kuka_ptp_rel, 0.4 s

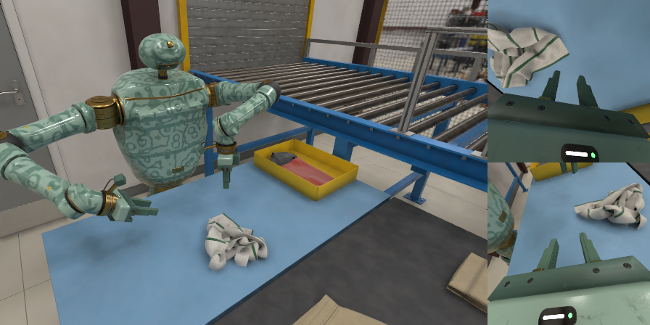R joints 92 74 -99 103 -51 67 -108, 447 -243 131, -1 87 -50, 100 1 -1, 41. L joints 114 16 -105 97 -107 91 -81, 478 28 138, 2 -1 -100, -74 67 -2, 34. Torso joints 263. Base. Camera 1155 -470 655, -68 57 -46, 64 77 3

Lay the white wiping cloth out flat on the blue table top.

R: PTP_REL {A1 -0.09, A2 0.20, A3 0.00, A4 -0.10, A5 0.12, A6 0.23, A7 -0.44}
L: PTP_REL {A1 0.06, A2 -0.32, A3 0.03, A4 -0.11, A5 -0.01, A6 0.12, A7 0.16}
SET_base({forward -2.0, left -5.0, turn_left -1.33})
